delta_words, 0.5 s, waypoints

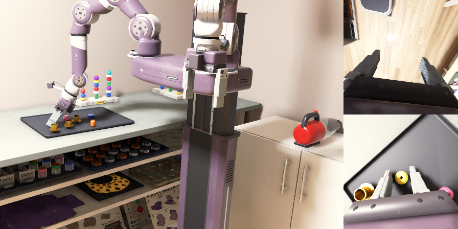R -486 511 1643, -53 84 -7, -13 1 99, 43. L 92 226 997, 0 100 0, 69 0 -73, 94. Base. Camera 534, 1 26 96, 100 -5 0

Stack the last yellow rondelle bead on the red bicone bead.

R near 1 tipaway 0 close 21 L right 0 B500500500
